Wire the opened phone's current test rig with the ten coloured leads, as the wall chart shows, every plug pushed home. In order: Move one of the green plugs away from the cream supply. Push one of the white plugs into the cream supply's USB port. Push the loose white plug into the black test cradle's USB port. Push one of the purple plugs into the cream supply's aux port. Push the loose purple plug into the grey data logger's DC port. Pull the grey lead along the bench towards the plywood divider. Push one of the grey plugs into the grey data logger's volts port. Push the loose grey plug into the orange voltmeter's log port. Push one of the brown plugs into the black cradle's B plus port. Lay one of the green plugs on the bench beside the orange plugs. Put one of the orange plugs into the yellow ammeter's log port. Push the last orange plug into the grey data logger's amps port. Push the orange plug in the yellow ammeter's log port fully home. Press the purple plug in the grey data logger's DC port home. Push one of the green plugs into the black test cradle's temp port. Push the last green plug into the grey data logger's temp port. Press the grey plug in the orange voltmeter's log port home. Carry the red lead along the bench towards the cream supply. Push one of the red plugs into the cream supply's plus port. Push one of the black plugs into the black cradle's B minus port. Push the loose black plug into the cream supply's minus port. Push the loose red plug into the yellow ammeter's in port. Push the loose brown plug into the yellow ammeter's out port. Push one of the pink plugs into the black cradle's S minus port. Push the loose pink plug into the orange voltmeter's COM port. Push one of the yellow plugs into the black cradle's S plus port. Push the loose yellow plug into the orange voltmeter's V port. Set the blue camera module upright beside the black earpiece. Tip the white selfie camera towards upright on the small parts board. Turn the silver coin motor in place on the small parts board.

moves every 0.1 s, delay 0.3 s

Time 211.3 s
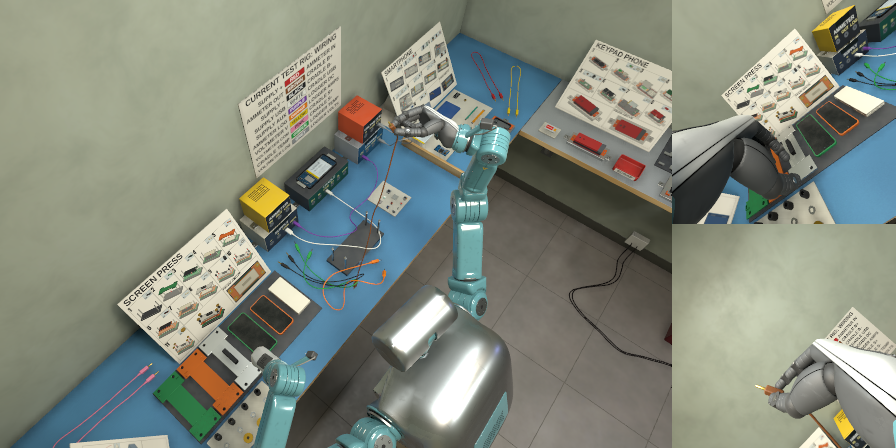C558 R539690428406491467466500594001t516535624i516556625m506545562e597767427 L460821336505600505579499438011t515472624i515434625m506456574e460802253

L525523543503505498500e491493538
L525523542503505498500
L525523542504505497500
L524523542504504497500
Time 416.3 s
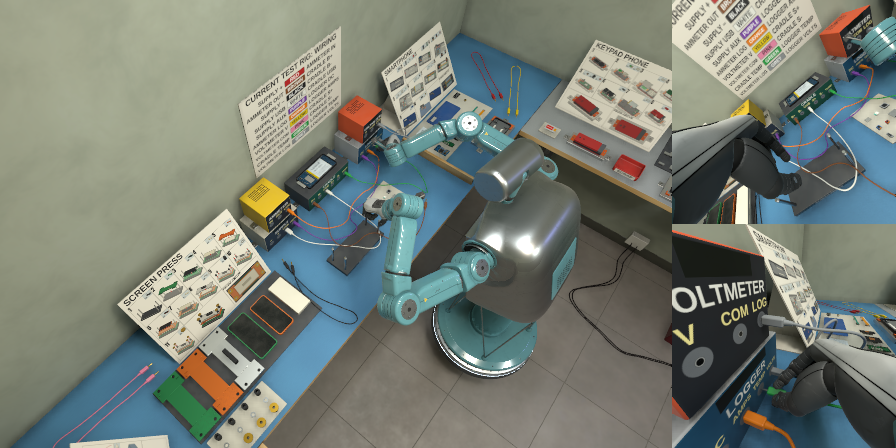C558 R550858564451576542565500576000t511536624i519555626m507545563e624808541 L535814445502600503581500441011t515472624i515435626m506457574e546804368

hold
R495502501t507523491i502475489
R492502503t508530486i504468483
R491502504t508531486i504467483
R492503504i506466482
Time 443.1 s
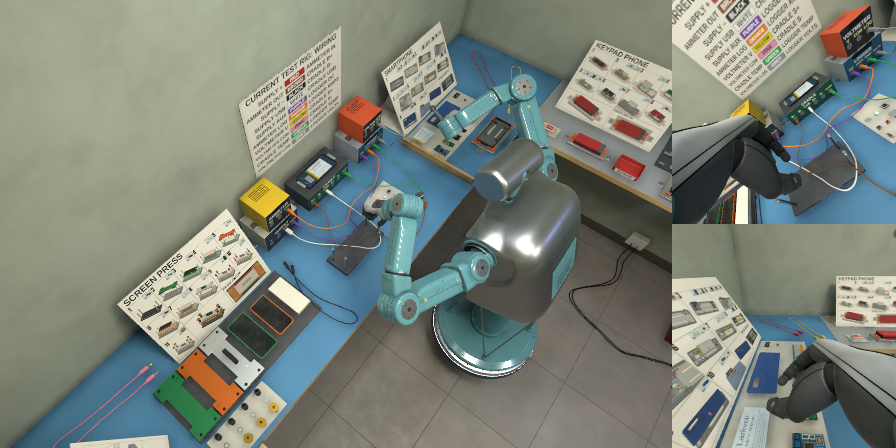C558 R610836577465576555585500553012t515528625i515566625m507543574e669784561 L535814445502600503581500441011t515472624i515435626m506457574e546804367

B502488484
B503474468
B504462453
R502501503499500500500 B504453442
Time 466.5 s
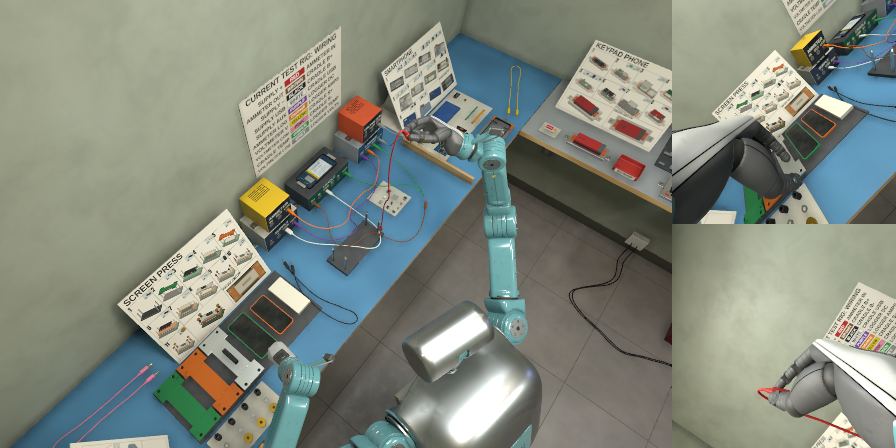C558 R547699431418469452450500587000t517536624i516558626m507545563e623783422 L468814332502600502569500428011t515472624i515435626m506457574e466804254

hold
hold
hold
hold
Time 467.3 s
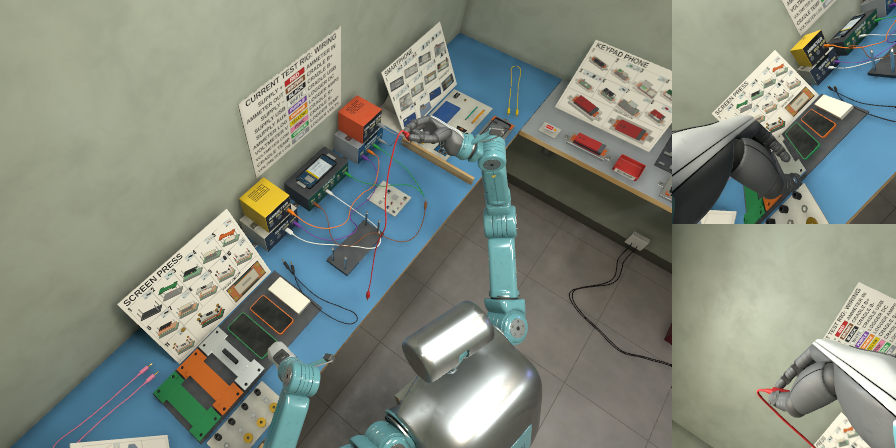C558 R547699431418469452450500587000t516536624i516557626m507545563e623783422 L468814332502600502569500428011t515472624i515435626m506457574e466804254

hold
hold
hold
hold
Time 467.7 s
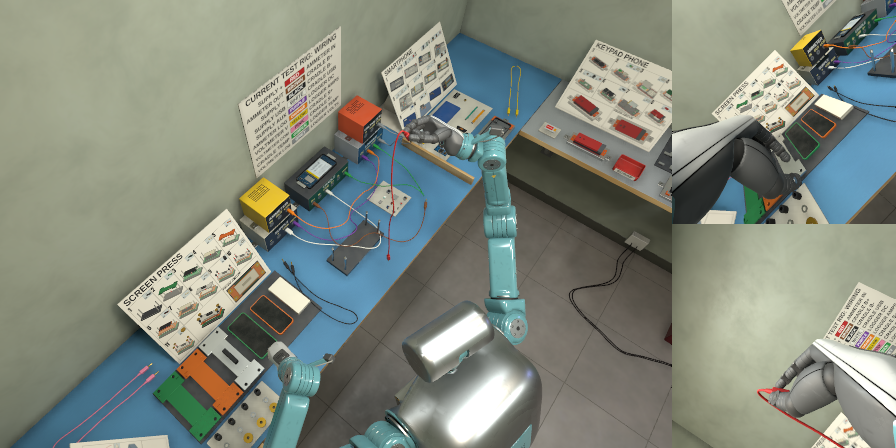C558 R547699431418469452450500587000t516536624i516557626m507545563e623783422 L468814332502600502569500428011t515472624i515435626m506457574e466804254

hold
hold
hold
hold
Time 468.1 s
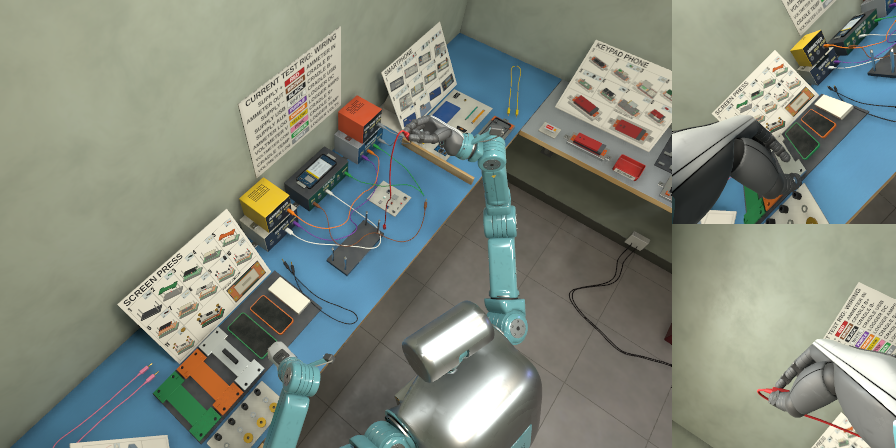C558 R547699431418469452450500587000t516536624i516557626m507545563e623783422 L468814332502600502569500428011t515472624i515435626m506457574e466804254

hold
hold
hold
hold
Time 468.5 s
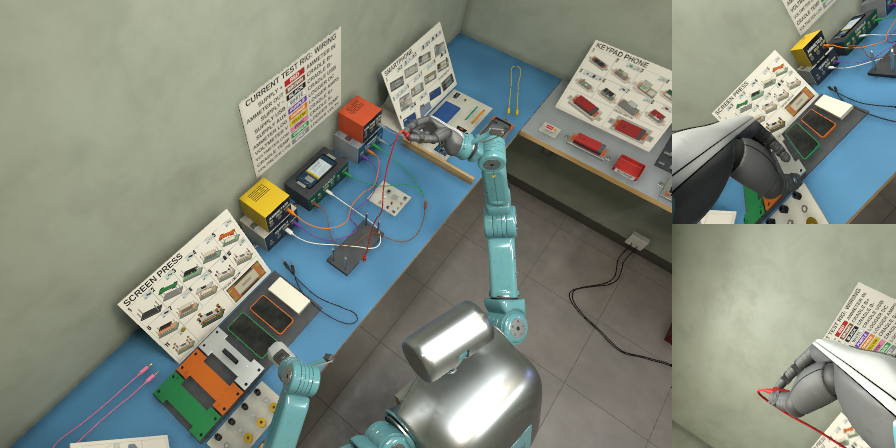C558 R547699431418469452450500587000t516536624i516557626m507545563e623783422 L468814332502600502569500428011t515472624i515435626m506457574e466804254

hold
hold
hold
hold
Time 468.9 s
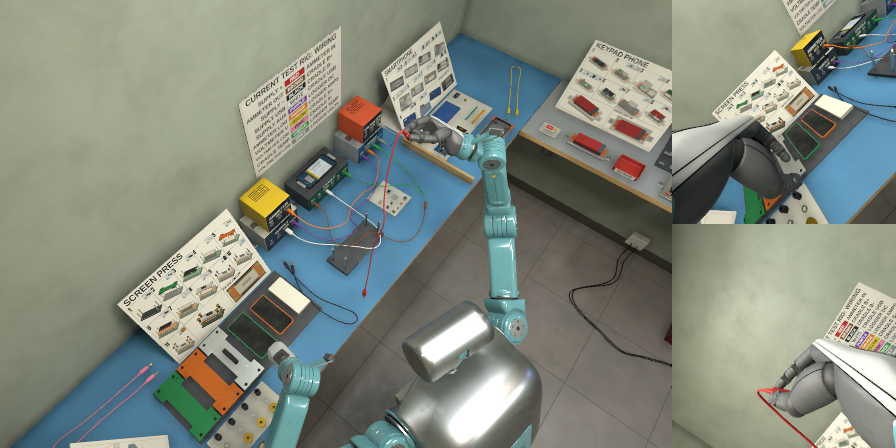C558 R547699431418469452450500587000t516536624i516557626m507545563e623783422 L468814332502600502569500428011t515472624i515435626m506457574e466804254

hold
hold
hold
hold
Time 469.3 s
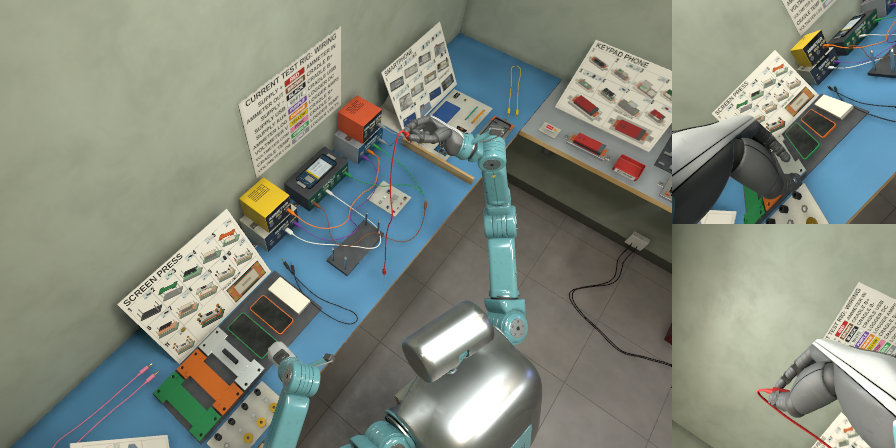C558 R547699431418469452450500587000t516536624i516557626m507545563e623783422 L468814332502600502569500428011t515472624i515435626m506457574e466804254

hold
hold
hold
hold
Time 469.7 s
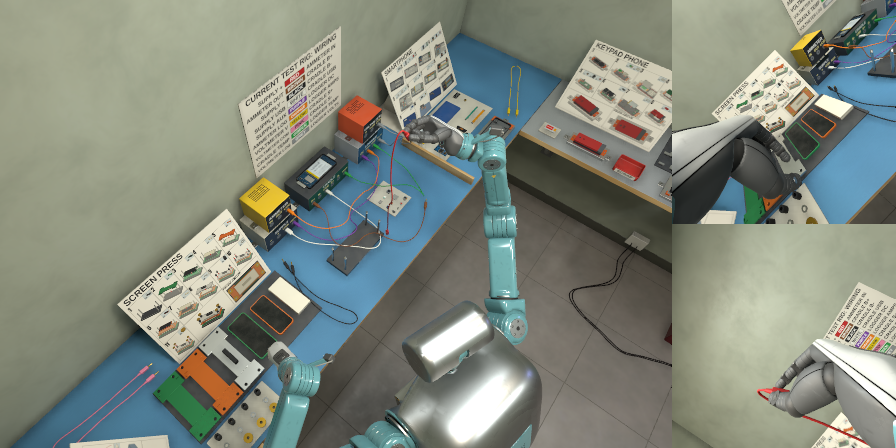C558 R547699431418469452450500587000t516536624i516557626m507545563e623783422 L468814332502600502569500428011t515472624i515435626m506457574e466804254

hold
hold
hold
hold
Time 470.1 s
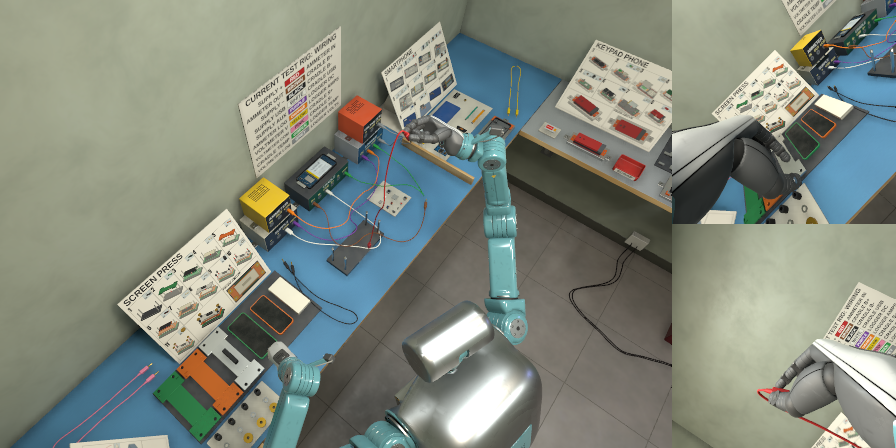C558 R547699431418469452450500587000t516536624i516557626m507545563e623783422 L468814332502600502569500428011t515472624i515435626m506457574e466804254

hold
hold
hold
hold
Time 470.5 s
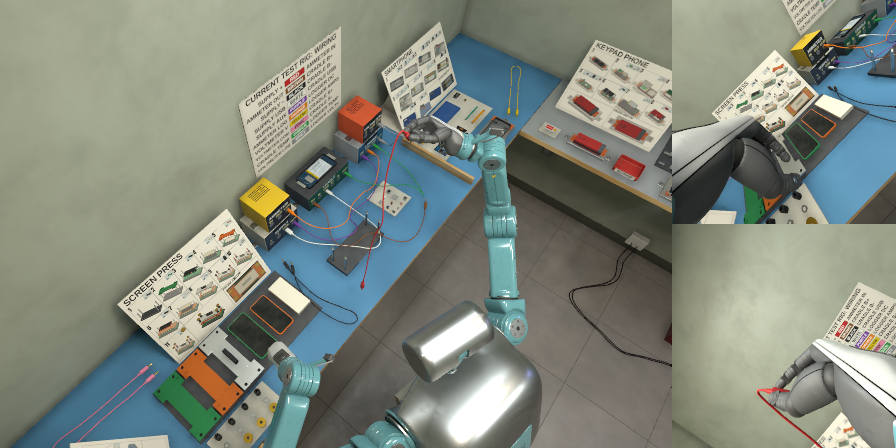C558 R547699431418469452450500587000t516536624i516557626m507545563e623783422 L468814332502600502569500428011t515472624i515435626m506457574e466804254

hold
hold
hold
hold
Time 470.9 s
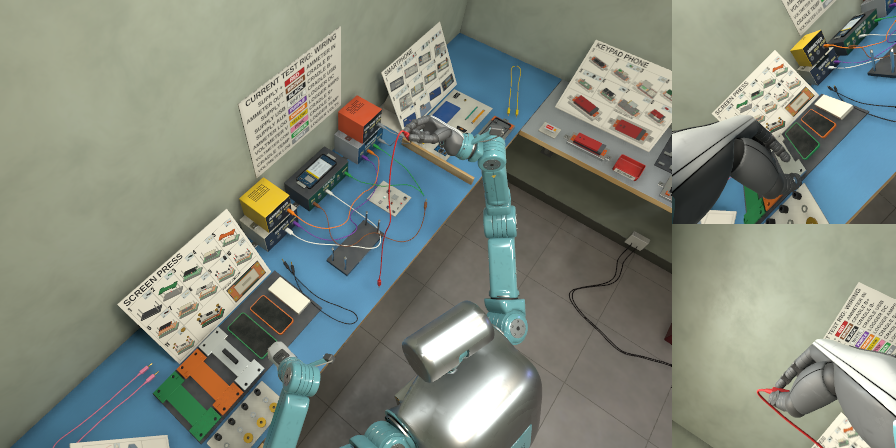C558 R547699431418469452450500587000t516536624i516557626m507545563e623783422 L468814332502600502569500428011t515472624i515435626m506457574e466804254

hold
hold
hold
hold
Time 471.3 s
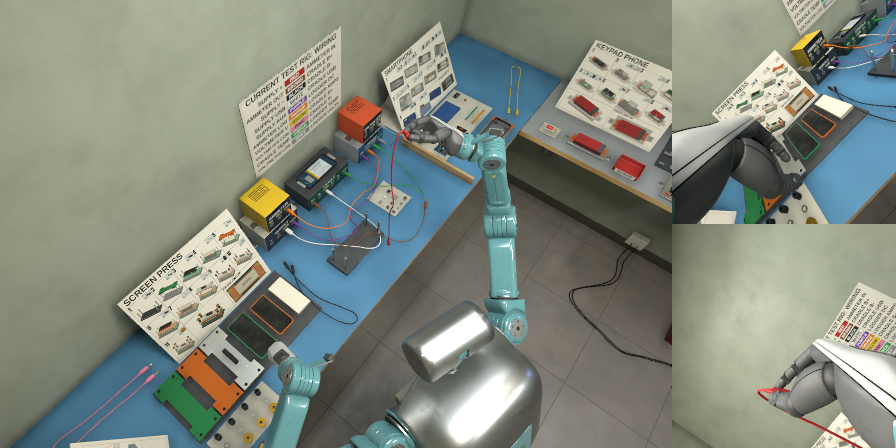C558 R547699431418469452450500587000t516536624i516557626m507545563e623783422 L468814332502600502569500428011t515472624i515435626m506457574e466804254

hold
hold
hold
hold
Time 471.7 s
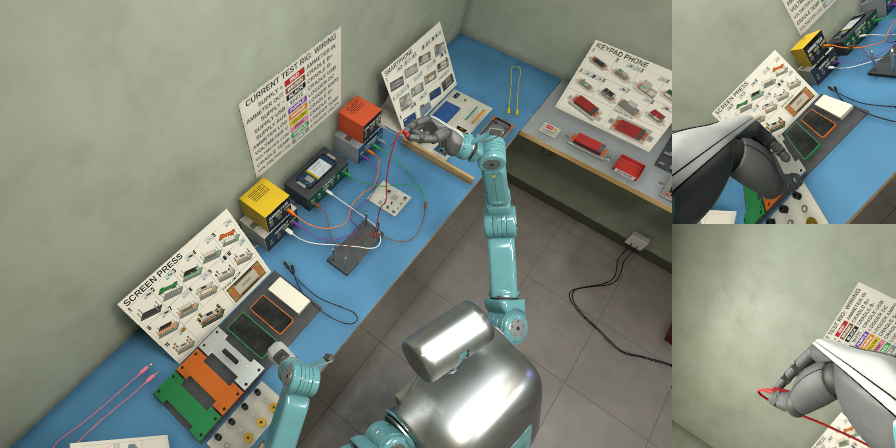C558 R547699431418469452450500587000t516536624i516557626m507545563e623783422 L468814332502600502569500428011t515472624i515435626m506457574e466804254

hold
hold
hold
hold
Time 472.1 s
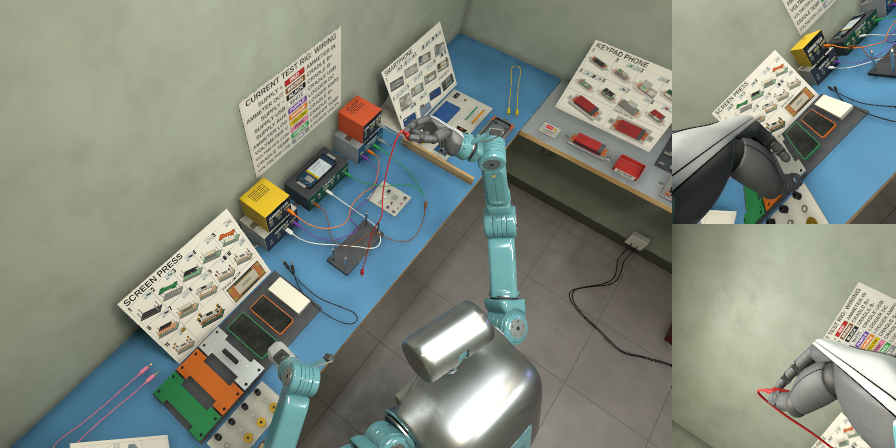C558 R547699431418469452450500587000t516536624i516557626m507545563e623783422 L468814332502600502569500428011t515472624i515435626m506457574e466804254

hold
hold
hold
hold
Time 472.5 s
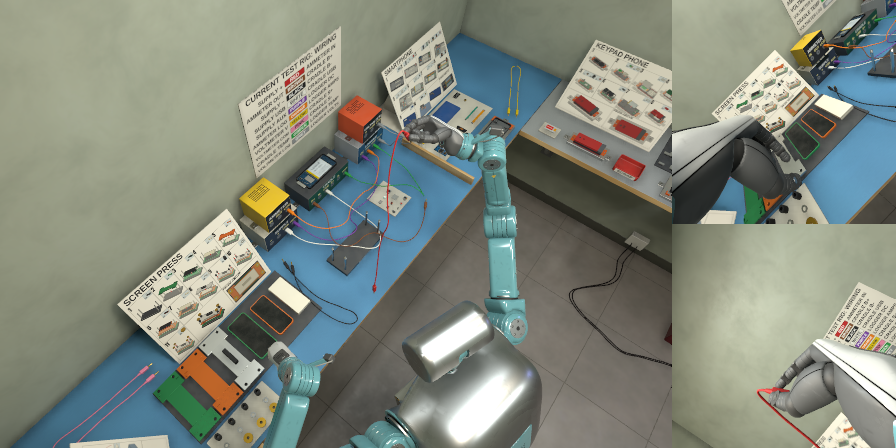C558 R547699431418469452450500587000t516536624i516557626m507545563e623783422 L468814332502600502569500428011t515472624i515435626m506457574e466804254

hold
hold
hold
hold
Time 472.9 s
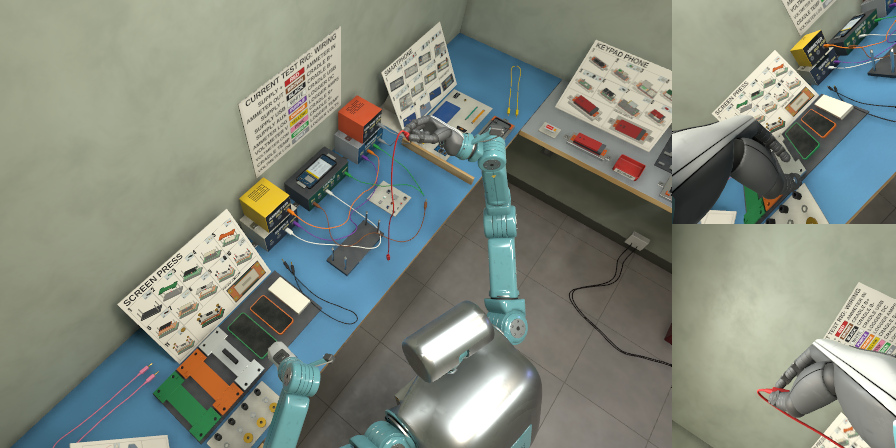C558 R547699431418469452450500587000t516536624i516557626m507545563e623783422 L468814332502600502569500428011t515472624i515435626m506457574e466804254

hold
hold
hold
hold
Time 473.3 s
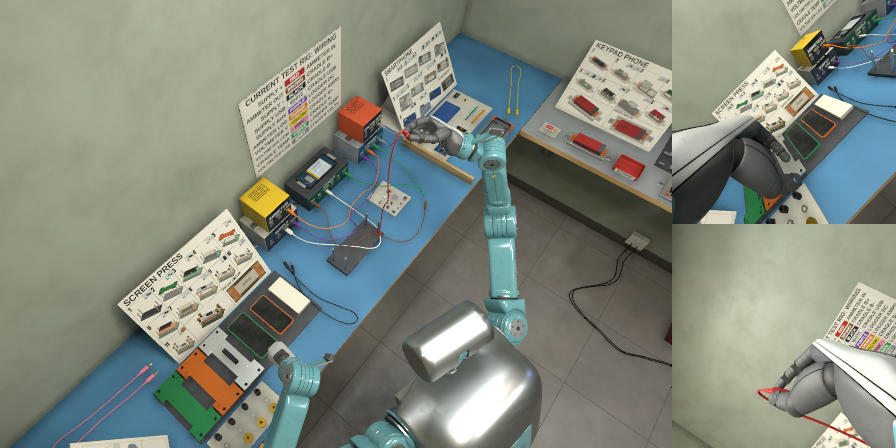C558 R547699431418469452450500587000t516536624i516557626m507545563e623783422 L468814332502600502569500428011t515472624i515435626m506457574e466804254

hold
hold
Rt500507498i502491497
hold
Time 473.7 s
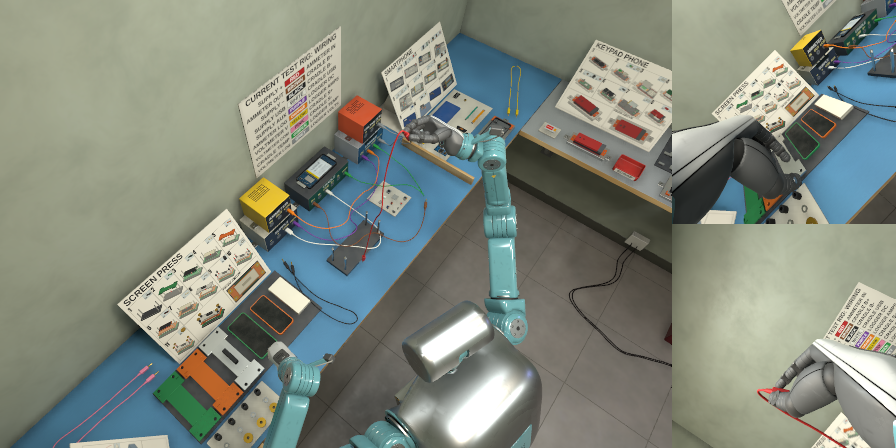C558 R547699431418469452450500587000t516536624i516557626m507545563e623783422 L468814332502600502569500428011t515472624i515435626m506457574e466804254

hold
hold
hold
hold
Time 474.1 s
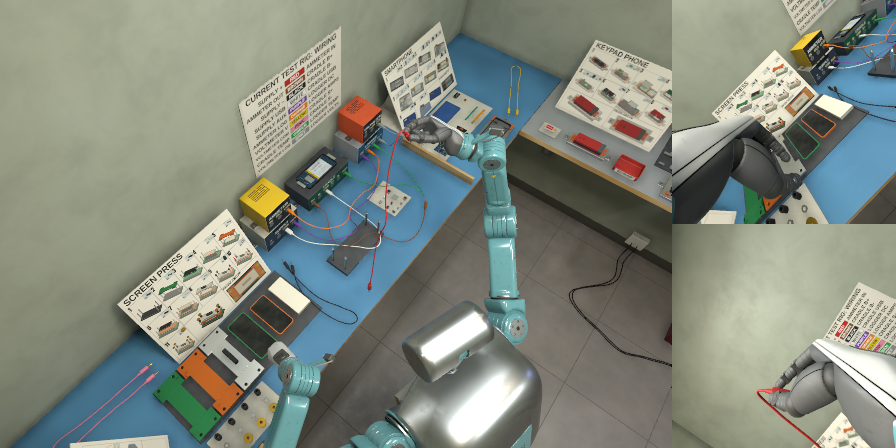C558 R547699431418469452450500587000t516536624i517557626m507545563e623783422 L468814332502600502569500428011t515472624i515435626m506457574e466804254

hold
hold
hold
hold
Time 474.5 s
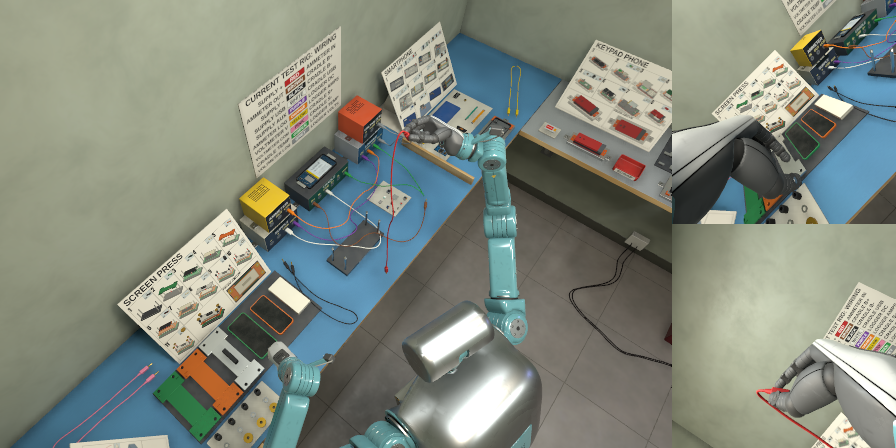C558 R547699431418469452450500587000t516536624i517557626m507545563e623783422 L468814332502600502569500428011t515472624i515435626m506457574e466804254

hold
hold
hold
hold
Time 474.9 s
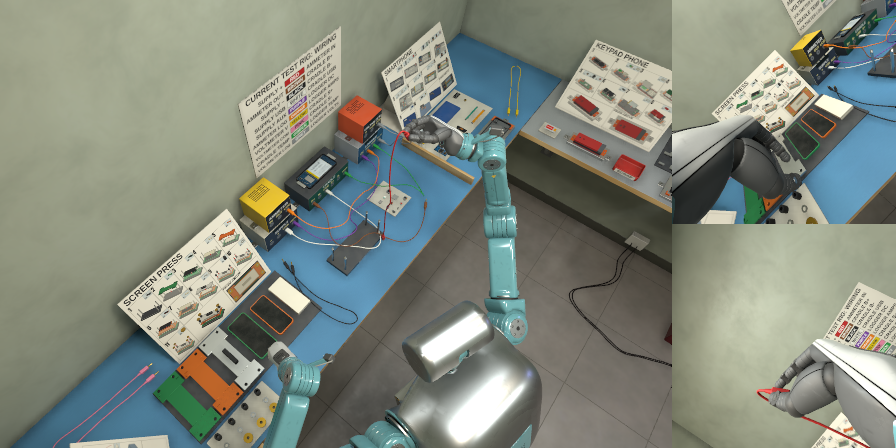C558 R547699431418469452450500587000t516536624i517557626m507545563e623783422 L468814332502600502569500428011t515472624i515435626m506457574e466804254

hold
hold
hold
hold
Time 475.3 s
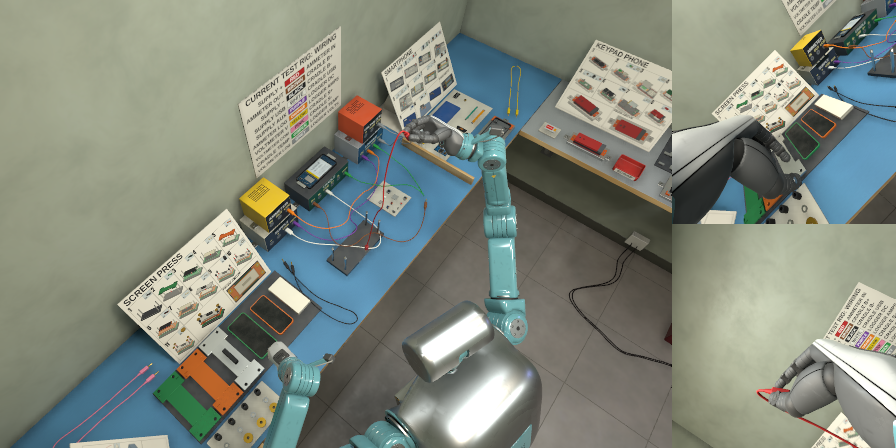C558 R547699431418469452450500587000t516536624i517557626m507545563e623783422 L468814332502600502569500428011t515472624i515435626m506457574e466804254

hold
hold
Rt502508498
hold
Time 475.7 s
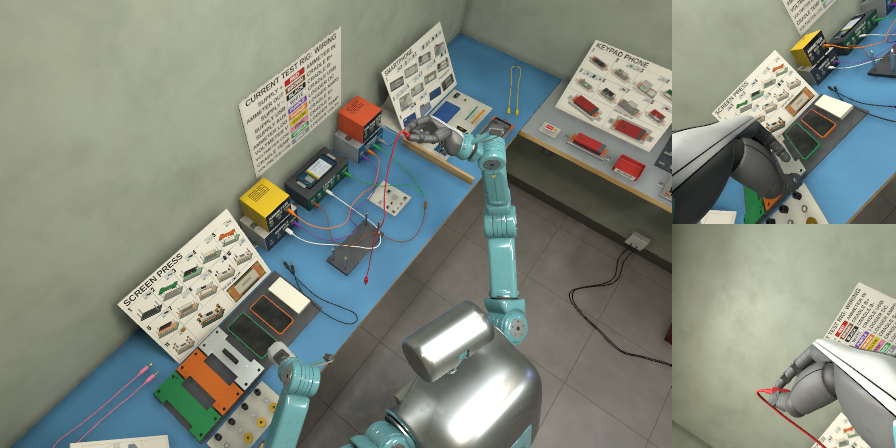C558 R547699431418469452450500587000t516536624i517557626m507545563e623783422 L468814332502600502569500428011t515472624i515435626m506457574e466804254

hold
hold
hold
hold
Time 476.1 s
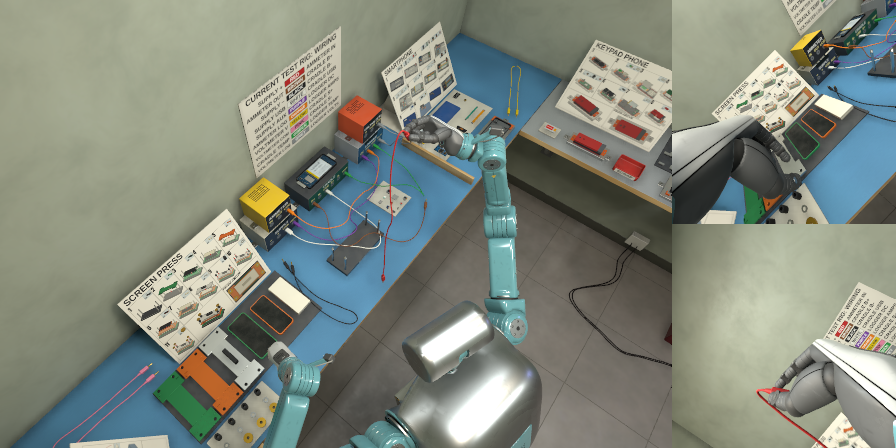C558 R547699431418469452450500587000t517536624i517557626m507545563e623783422 L468814332502600502569500428011t515472624i515435626m506457574e466804254

hold
hold
hold
hold
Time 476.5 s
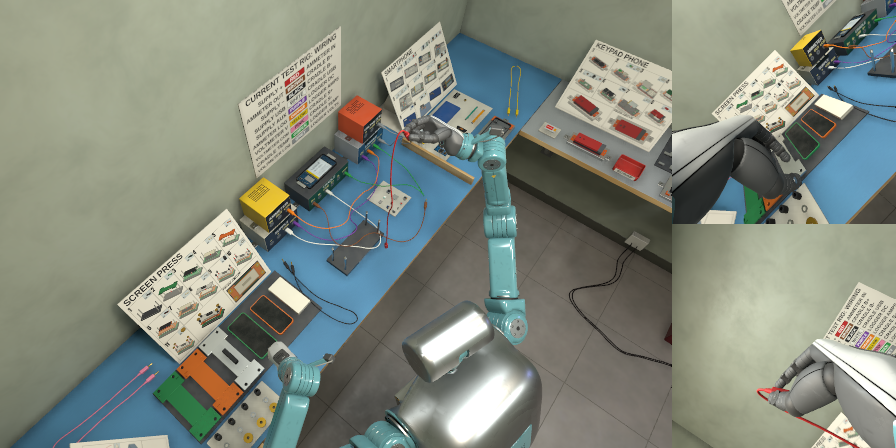C558 R547699431418469452450500587000t517536624i517557626m507545563e623783422 L468814332502600502569500428011t515472624i515435626m506457574e466804254

hold
hold
hold
hold
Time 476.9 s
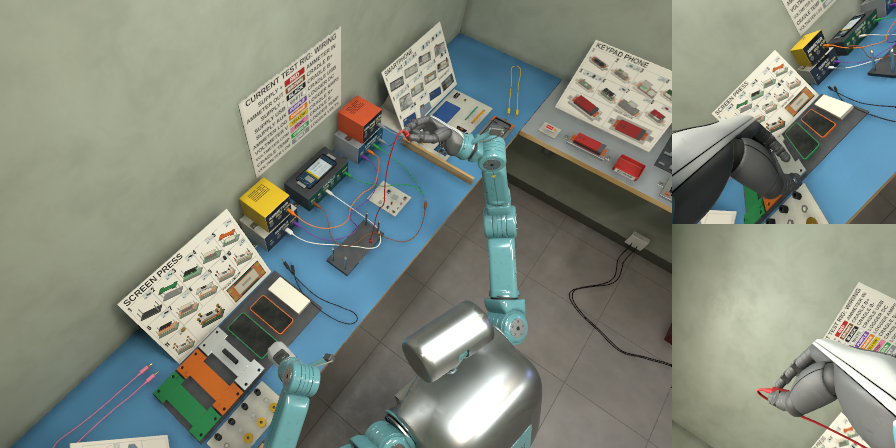C558 R547699431418469452450500587000t517536624i517557626m507545563e623783422 L468814332502600502569500428011t515472624i515435626m506457574e466804254

hold
hold
hold
hold
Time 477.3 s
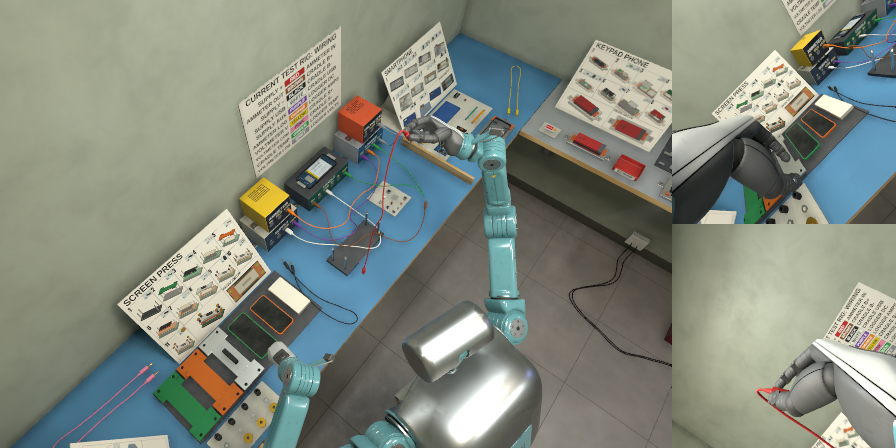C558 R547699431418469452450500587000t517536624i517557626m507545563e623783422 L468814332502600502569500428011t515472624i515435626m506457574e466804254

hold
hold
hold
hold
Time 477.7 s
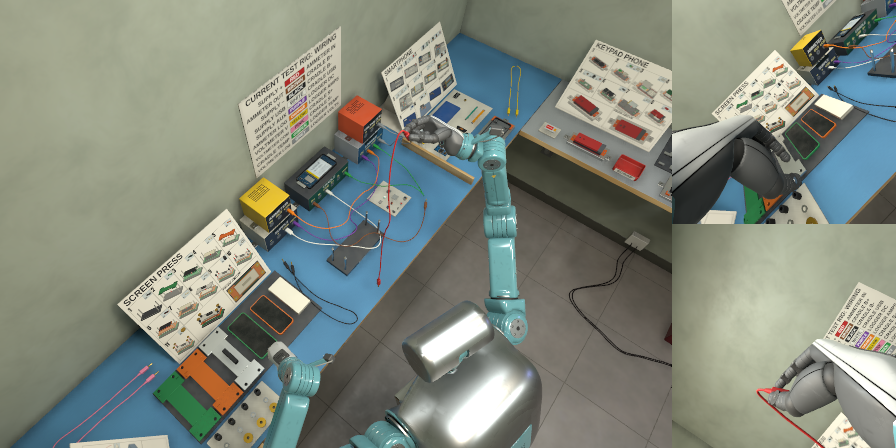C558 R547699431418469452450500587000t517536624i517557626m507545563e623783422 L468814332502600502569500428011t515472624i515435626m506457574e466804254

hold
hold
hold
hold
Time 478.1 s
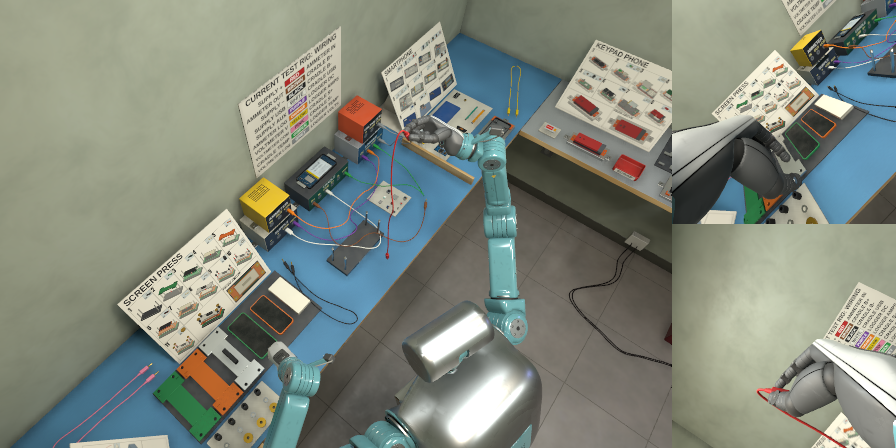C558 R547699431418469452450500587000t517536624i517557626m507545563e623783422 L468814332502600502569500428011t515472624i515435626m506457574e466804254

hold
hold
hold
hold
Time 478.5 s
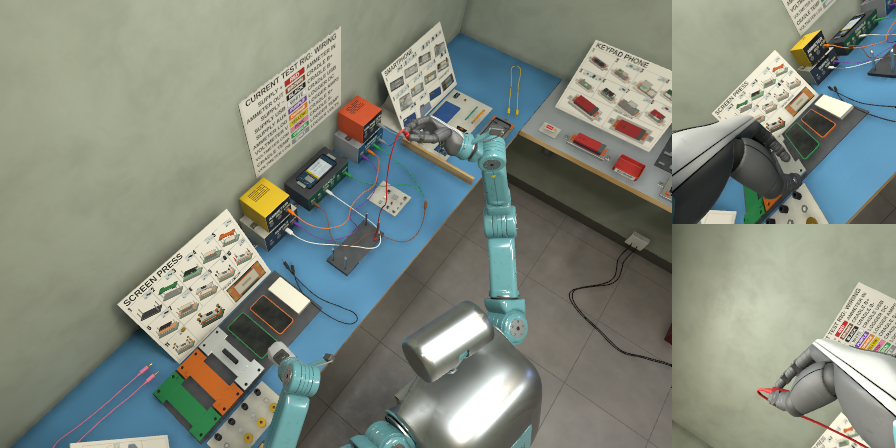C558 R547699431418469452450500587000t517536624i517557626m507545563e623783422 L468814332502600502569500428011t515472624i515435626m506457574e466804254

hold
hold
hold
hold
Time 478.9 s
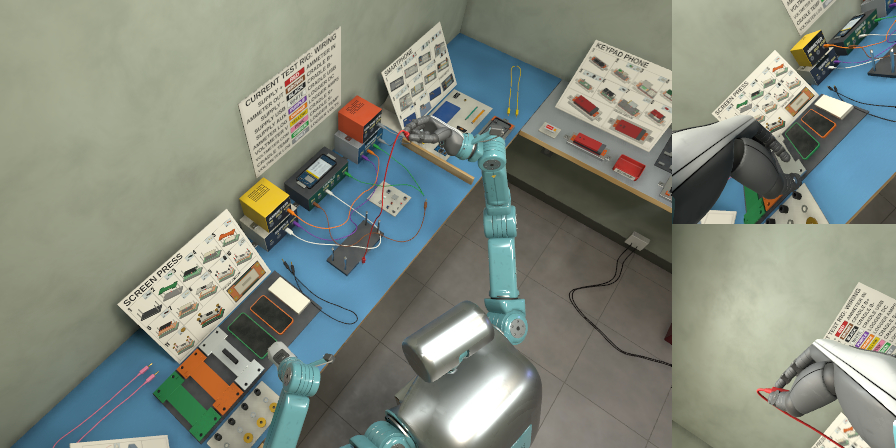C558 R547699431418469452450500587000t517536624i517557626m507545563e623783422 L468814332502600502569500428011t515472624i515435626m506457574e466804254

hold
hold
hold
hold
